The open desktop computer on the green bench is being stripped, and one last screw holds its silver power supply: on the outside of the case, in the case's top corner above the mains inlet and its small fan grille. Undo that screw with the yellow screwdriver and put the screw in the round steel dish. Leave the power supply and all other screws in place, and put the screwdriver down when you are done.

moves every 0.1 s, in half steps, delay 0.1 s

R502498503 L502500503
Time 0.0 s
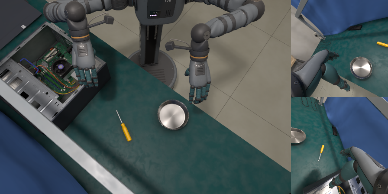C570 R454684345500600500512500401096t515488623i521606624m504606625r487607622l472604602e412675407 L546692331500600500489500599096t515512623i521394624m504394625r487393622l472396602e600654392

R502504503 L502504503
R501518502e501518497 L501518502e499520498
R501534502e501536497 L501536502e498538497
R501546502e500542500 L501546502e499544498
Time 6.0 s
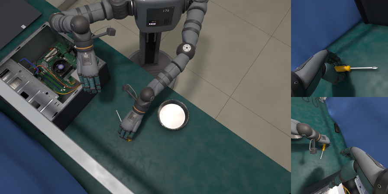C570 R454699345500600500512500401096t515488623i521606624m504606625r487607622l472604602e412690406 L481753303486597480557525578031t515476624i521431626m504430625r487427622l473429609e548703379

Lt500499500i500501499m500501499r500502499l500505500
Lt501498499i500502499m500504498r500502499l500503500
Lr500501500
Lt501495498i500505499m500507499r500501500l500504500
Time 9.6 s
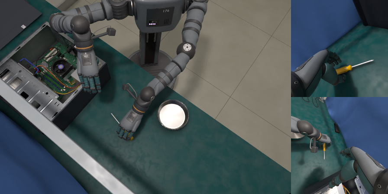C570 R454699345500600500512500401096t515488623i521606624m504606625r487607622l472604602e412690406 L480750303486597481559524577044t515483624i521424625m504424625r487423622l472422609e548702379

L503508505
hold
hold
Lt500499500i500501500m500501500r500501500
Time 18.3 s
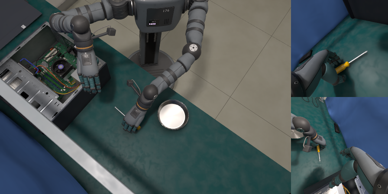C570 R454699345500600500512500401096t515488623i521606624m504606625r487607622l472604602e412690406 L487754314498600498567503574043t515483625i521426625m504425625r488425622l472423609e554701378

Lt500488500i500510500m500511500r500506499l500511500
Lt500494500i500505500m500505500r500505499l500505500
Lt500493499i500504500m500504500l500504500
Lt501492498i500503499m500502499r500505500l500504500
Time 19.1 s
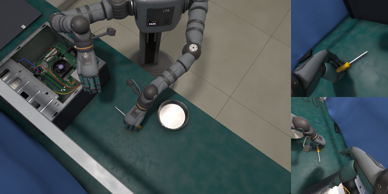C570 R454699345500600500512500401096t515488623i521606624m504606625r487607622l472604602e412690406 L487754314498600497568503574017t515471624i521439625m504439625r487441622l472441609e554701378

Li500517494m501509497
hold
Lt501477491
Lt500480493i498513495m500507496r500504498
L501498506t500482494i498512496m500507497
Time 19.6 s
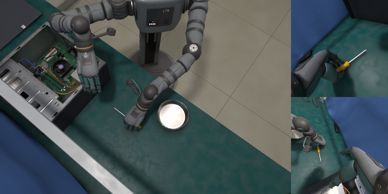C570 R454699345500600500512500401096t515488623i521606624m504606625r487607622l472604602e412690406 L487755314498600497568504574015t516469624i522439626m504439626r488441622l473443609e554701378

L501492506t499483495m500506497
L502480503t499484495r500502499
L502470503
L502464503
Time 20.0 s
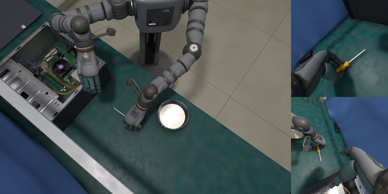C570 R454699345500600500512500401096t515488623i521606624m504606625r487607622l472604602e412690406 L487753314498600497568504574015t516469624i520439626m504440625r487442621l473443609e555700378

L502462503
L503476505
hold
L502498503
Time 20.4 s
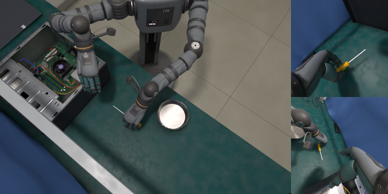C570 R454699345500600500512500401096t515488623i521606624m504606625r487607622l472604602e412690406 L487746314498600497568504574015t515469624i520439625m504440625r487442621l473443609e555697377

Lt499485495i500511496m500504498
L501498506503498501500
L502492515510488501500
L503486528517476501500t499483495
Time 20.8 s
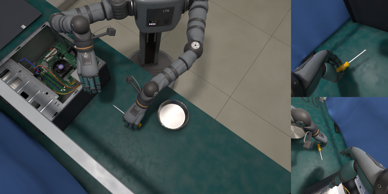C570 R454699345500600500512500401096t515488623i521606624m504606625r487607622l472604602e412690406 L487746315497600499566502575015t515469624i521440625m504440625r487442621l473443609e555697377

L503482543527464502500t500482494i500511496m501505498
L505476551537454503500
L505474558540450504500
L505474561541450505500
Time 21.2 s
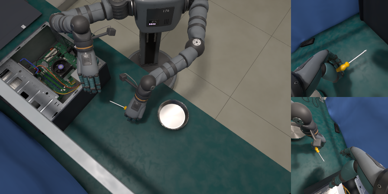C570 R454699345500600500512500401096t515488623i521606624m504606625r487607622l472604602e412690406 L487742325492597521541484590015t515469624i521440625m504440625r487442621l473443609e556692377

L506474560543450504500
L506476560543448504500
L506476560543448504500
L508476559543450504500
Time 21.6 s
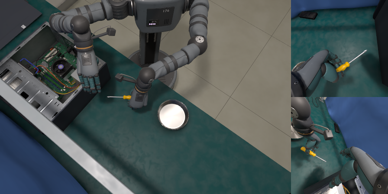C570 R454699345500600500512500401096t515488623i521606624m504606625r487607622l472604602e412690406 L487736338476586545506456589015t515469624i521440625m505440625r487442621l473443609e557688377

L507476561543450504500
L508478563542448503500
L508478563542448503500e529488501
L507478561544450506500t500481494i499512496r501504499e533490501
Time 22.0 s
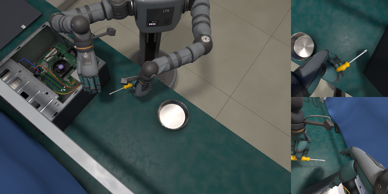C570 R454699345500600500512500401096t515488623i521606624m504606625r487607622l472604602e412690406 L488730352453569555476430567014t515469624i521440625m505440625r487441621l473443609e562687377

L507480557545454512500
L507488550548462520500
L507500534545480535500
L505510516539494549500t500483495
